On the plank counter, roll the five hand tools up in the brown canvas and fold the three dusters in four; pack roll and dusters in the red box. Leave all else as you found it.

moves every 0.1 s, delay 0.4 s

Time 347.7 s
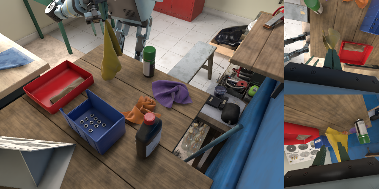C549 R438648493527553420595501532035e355647559 L457604451500600500438500421002e523566490

R505502496500502500500 L500500495500482500500
R505500496500502500500 L499500496500482500500
R504500496500502500500 L499500496500482500500
R504500495 L499500496500482500500
R504501495500502500500 L499500495500482500500
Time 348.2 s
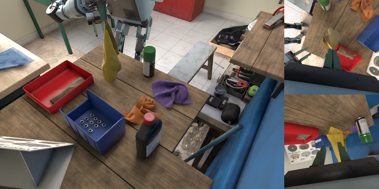C549 R441648490524553419596500528035e359646556 L457604449500600500468500405002e521565490

R504500495 L499500495500482500500e495497502
R504500496499502500500 L499500496500484500500e496496503
R504500497e503495495 L499499497500486500500
R503501498500501500500e500493495 L499500498500489500500
R501500498e500494496 L500500499500492500500
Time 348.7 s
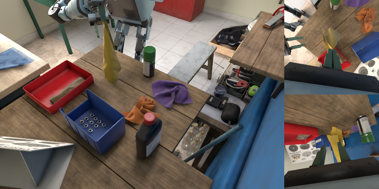C549 R443648487521553418597500525035e363647553 L457604446500600500502500400002e518565490

R501500499e500498498 L500500499
hold
hold
hold
hold
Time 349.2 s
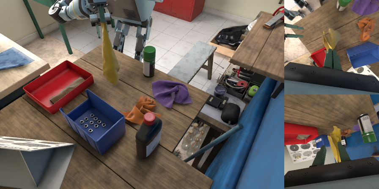C549 R445649486519553417597500523035e364645551 L456604445500600500525500403002e517564491

hold
hold
hold
hold
hold
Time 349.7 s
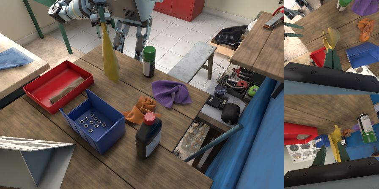C549 R445649486519553417597500523035e364645550 L456604445500600500526500403002e516564491

hold
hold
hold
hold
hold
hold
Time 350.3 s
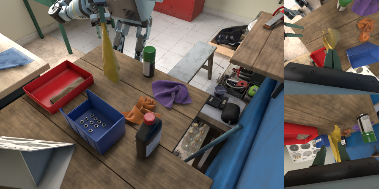C549 R445649486519553417597500523035e364645550 L456604445500600500526500403002e517564491

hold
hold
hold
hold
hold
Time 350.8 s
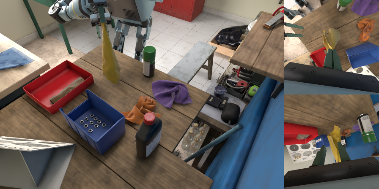C549 R445649486519553417597500523035e364645550 L456604445500600500526500403002e517564491

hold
R501503494500501500497
R502506488e503496496
R504508482500501499500e503492494
R504509479500501499500e505492493
R505511477500501500500e507493492
R504511477500501500500e508494492
R505510477500501500497e509494492
R504511478501501500500e509495493
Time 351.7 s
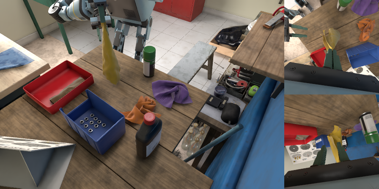C549 R446651480518552417598500521032e365643549 L456604445500600500526500403002e517564491

R504512478e509495493
R504512479e509497494
R504512481e509498495
R504510484500500500497e508498496
R502507488e506498497
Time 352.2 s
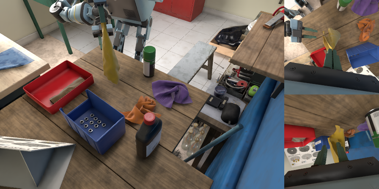C549 R448657467516553417598500519029e370640545 L456604445500600500526500403002e517564491

R502505492e504499498
R501503496e502500499
hold
hold
hold
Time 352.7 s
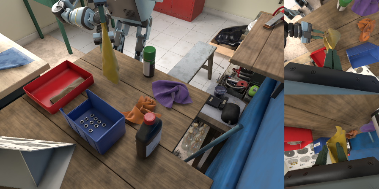C549 R450662459516553417598500519026e374639542 L456604445500600500526500403002e517563491

hold
hold
hold
hold
hold
hold
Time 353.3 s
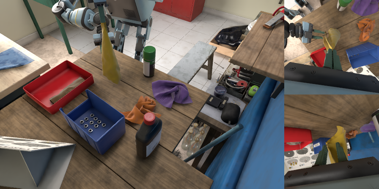C549 R450663458516553417598500519026e375639542 L456604445500600500526500403002e517564491

hold
hold
R499500499500500500487
R498501498500500500490
R498501498500500500491
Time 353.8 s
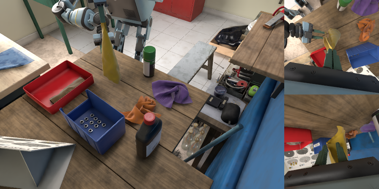C549 R450663458516553417598500519026e375639542 L456604445500600500526500403002e517564491

R499500499500500500484
hold
hold
hold
hold
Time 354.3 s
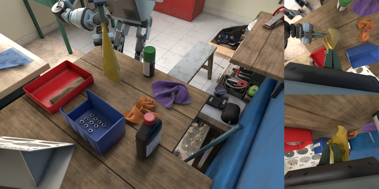C549 R450663457516553417598500519003e374639542 L456604445500600500526500403002e517564491

hold
R495499507501499501500 L501501503500502501500
R489497514503497502500 L501503506500504502500
R484496521505495503500 L501504510501506502500
R482495524507493504500e473485507 L500505512501508502500
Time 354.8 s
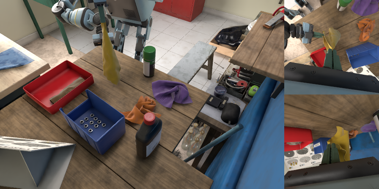C549 R450663457516553417598500519002e374639542 L456604445500600500526500403002e517564491

R481494526507493504500e472483508 L501506512500509502500
R481493526507493505500 L501505512500509503500
R481492526508493505500 L501505512501509503500
R481491526508492505500 L501506512501509503500
R481490525508492505500 L501506513501509503500
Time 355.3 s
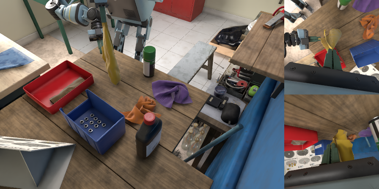C549 R442661467520560423596503527002e365635545 L457606449497600501515501401002e521564491

R482488525508493505500 L501506513501509503500
R483486525508492505500e480478511 L501506513501510502500
R483485525508492505500e482476511 L502506513501510502500
R483484524509492505500 L501506514500510503500
R484483524509492505500 L501507514501510503500
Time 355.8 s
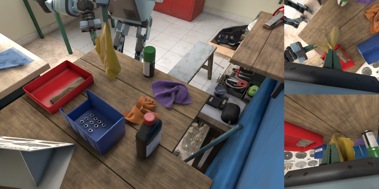C549 R432656481524572435591507540002e352627551 L457609456492600502498502400002e529566491

R485481523509492505500 L501507514501510503500
R485480523509492505500 L502507514501511503500
R487479522509491506500 L502507515501511503500
R488477522509491506500 L501507515501511503500
R489475521509491506500 L501507515501511504500e510504501
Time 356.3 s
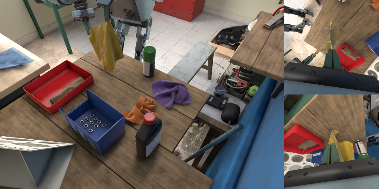C549 R423648494525583450584508554002e343615556 L458613463488599506480503402002e535568490

R490475520509491506500 L501507515501511504500
R492475518509491506500 L502507516500512503500
R494475516509491505500 L502507515500512503500
R496476514509492505500 L501507514501510503500
R497479511508493505500 L501506512501509502500
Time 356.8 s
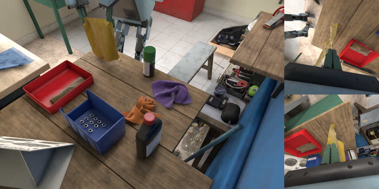C549 R416635506523592468573506568002e339604560 L459617471483598510460502408002e540571490

R498484508506495504500 L501504509501507502500
R499489506504496502500 L500503506500505502500
R499494503 L500502503
R499498501
L500500500
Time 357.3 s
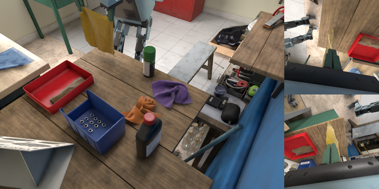C549 R414623513517597485562501578002e341595558 L459620479480597514443500418002e544574490

hold
hold
hold
hold
hold
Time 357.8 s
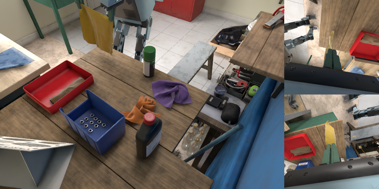C549 R413621515517598488560500580002e342593558 L459621480479597515441500420002e545575490

hold
hold
hold
hold
hold
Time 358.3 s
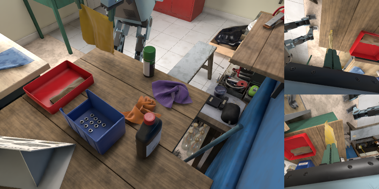C549 R413621515517598488560500580002e342593558 L459621480479597515441500420002e545575490

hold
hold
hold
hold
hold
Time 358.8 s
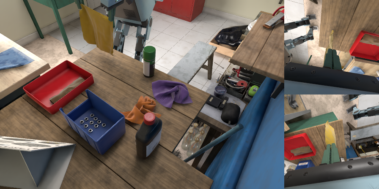C549 R413621515517598488560500580002e342593558 L459621480479597515441500420002e545575490

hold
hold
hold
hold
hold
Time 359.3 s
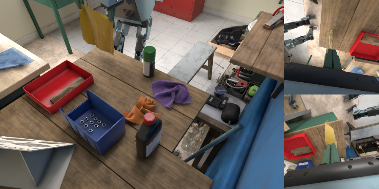C549 R413621515517598488560500580002e342593558 L459621480479597515441500420002e545575490

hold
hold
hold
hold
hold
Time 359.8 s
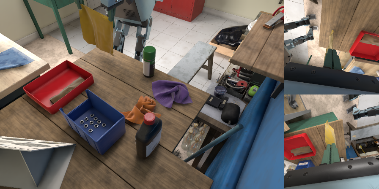C549 R413621515517598488560500580002e342593558 L459621480479597515441500420002e545575490

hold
R499507499e500499501 L500504499500500499500
R498514498500500501500 L499508499
R497519497 L498512497499501498500
R496522495 L497513496499501497500
R493521492502499499500 L494514492501500497500
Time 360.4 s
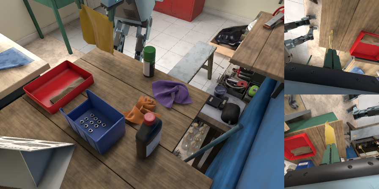C549 R413621515517598488560500580002e342593558 L459621480480597515441500420002e545575490

R490519488503499498500 L491515488502500497500
R489515485504500497500 L489515485503500497500
R488514484504500497500 L488514484504500497500e478503494
R488514484504500497500 L488513484504500497500
R488514484503500497500 L488514484503500498500
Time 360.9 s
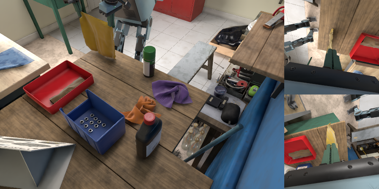C549 R411632512517598490560498580002e340598559 L457627477484598515440503420002e542577488

R488514485502500498500 L489516485502500498500
R489516485502500499500 L489517485502500498500
R489517485502500499500 L489517485502500499500
R489518485502500499500 L489517485502500499500
R489518485501500499500 L489518485
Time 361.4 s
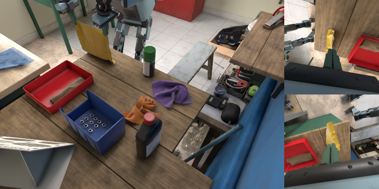C549 R404639503522597496559490580002e340604558 L451635469489597522441511420002e531580485

R490517486 L489518486
R490518486 L490519486
R489518486499500501500 L490518486499500501500
R489519486 L490519486498500501500
R490519486498500501500 L490520486
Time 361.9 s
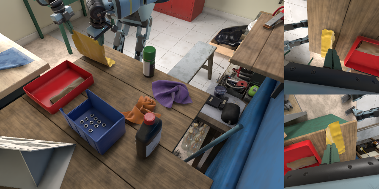C549 R398649495524597499559486579002e341609557 L445645461491596525441515421002e520586482

R490519486 L489520487499500501500e482510500
R490519487 L490519487499500501500
R491517488499500501500 L491517488498500501500
R492515489 L492515489
R494511492 L494511491
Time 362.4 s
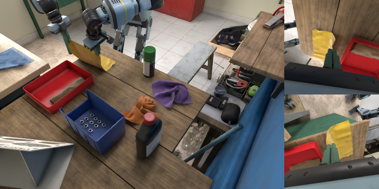C549 R393659488522597498559488580002e343613556 L440655453490597523441513420002e511593481

R496508495499500500500 L496508495
R498504497 L498504497
R499501499
hold
hold
